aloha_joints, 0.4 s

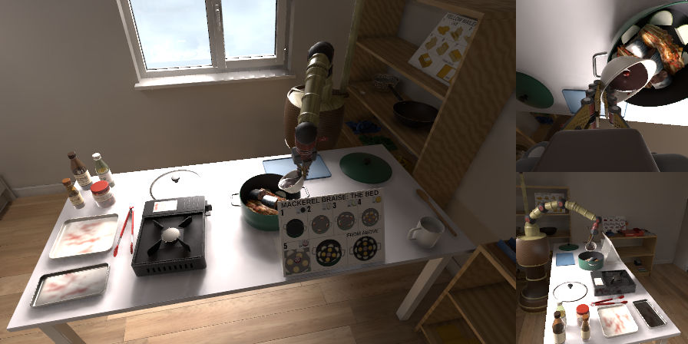R joints 25 53 13 51 -1 83 -26, 669 -297 208, -30 12 -94, 0 -99 -13, 4. Torso joints 241. Base. Camera 1599 -663 1022, -76 14 -63, 19 98 -1
[0.431, 0.921, 0.226, 0.882, -0.013, 1.440, -0.446, 0.03, 0.241, 0.000, 0.000, 0.000]

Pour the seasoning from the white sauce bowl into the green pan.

[0.512, 0.916, 0.224, 0.884, 0.137, 1.457, -0.604, 0.00, 0.241, 0.000, 0.000, 0.000]
